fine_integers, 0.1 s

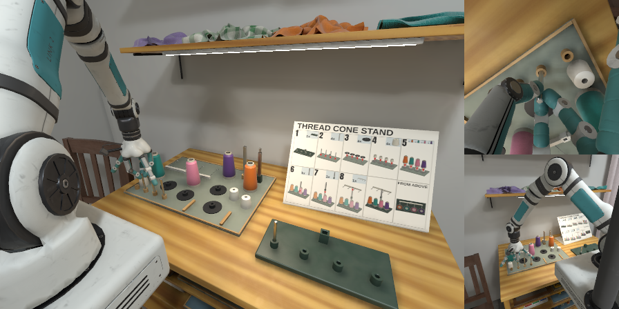R 478 344 88, 0 0 -100, 100 1 0, 3, tips 0 -10 147, 110 -36 132, 5 7 147, -6 8 147, -108 -35 134. Base. Camera 11 -301 490, 80 43 -42, 46 -89 -3
47780,34427,8764,22123,22275,5,319,0,-987,14653,10968,-3560,13218,517,650,14700,-645,842,14694,-10791,-3527,13370,0,0,0

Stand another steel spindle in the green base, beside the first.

47831,34390,8946,22122,22273,4,0,0,-243,14238,10268,-3360,13718,211,245,14385,-268,352,14447,-10191,-3327,13770,-6,-6,-1
